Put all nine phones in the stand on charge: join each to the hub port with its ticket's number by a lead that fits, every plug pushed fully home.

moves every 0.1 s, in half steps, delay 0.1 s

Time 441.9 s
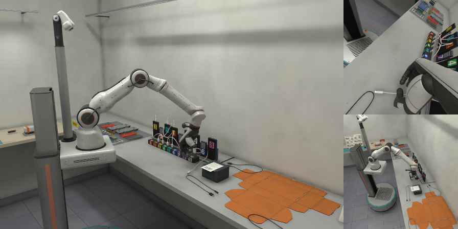C514 R526670657519592467441538572004t525548654i525585657m509562605r486557594l469555585e453540641

hold
hold
R498482498
R496466501500500502500
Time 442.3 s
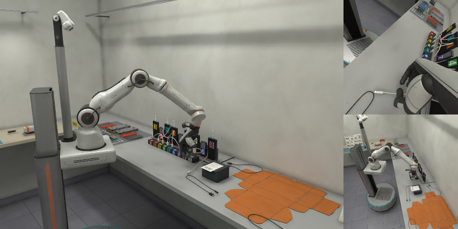C514 R526670657519592467441538572004t525548654i525585657m509562605r486557594l469555585e453540641

R487462506502496510500
R474472514503492520500
R459486525505484530500
R448500532504478536500
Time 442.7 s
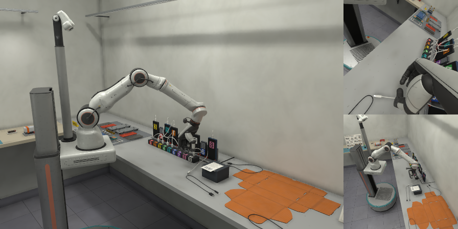C514 R522663660511594469435530569004t525548654i525585657m509562605r486557594l469555585e453539641

R447508535502474538500
R450508532502474536500
R459506525501476530500
R466504517501478522500
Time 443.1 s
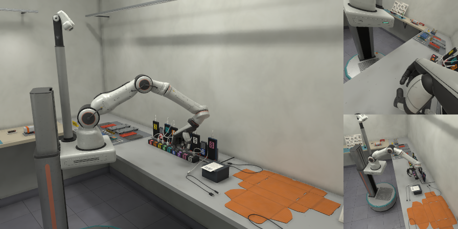C514 R511664667493596472417510555004t525548654i525585657m509562605r486557594l469555585e458549647

R476504512501484516500
R485502506500490512500
hold
R496500501500498502500
